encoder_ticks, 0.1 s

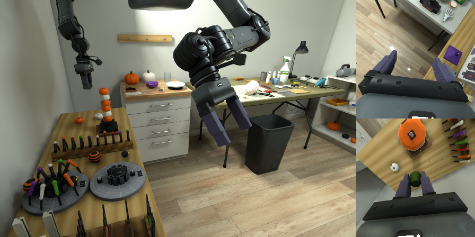R joints 77 50 -128 118 -49 -28 -168, 290 -258 1000, 0 0 -100, 67 74 0, 28. L joints -35 32 27 113 -11 -89 -79, 236 631 1086, -9 64 -77, 99 14 0, 94. Torso joints 766. Base. Camera 592 852 1297, -59 -69 -42, -77 64 2
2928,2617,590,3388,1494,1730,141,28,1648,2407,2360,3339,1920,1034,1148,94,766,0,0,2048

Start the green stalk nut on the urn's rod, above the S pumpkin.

2948,2570,599,3472,1427,1697,213,19,1648,2407,2361,3339,1920,1034,1148,94,766,0,0,2048
